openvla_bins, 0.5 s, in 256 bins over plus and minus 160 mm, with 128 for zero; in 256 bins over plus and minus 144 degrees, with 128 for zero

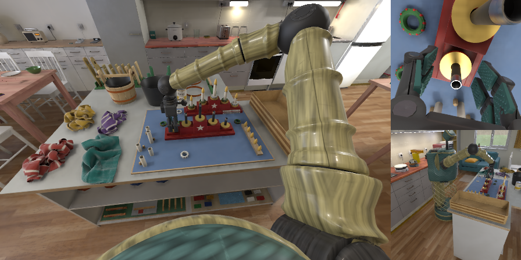R -123 -29 778, 0 73 68, 12 68 -73, 66. Base. Head -20 43. Camera 592, 0 -73 -68

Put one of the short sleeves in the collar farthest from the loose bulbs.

87 116 75 128 128 128 149 128 128 128 128 128
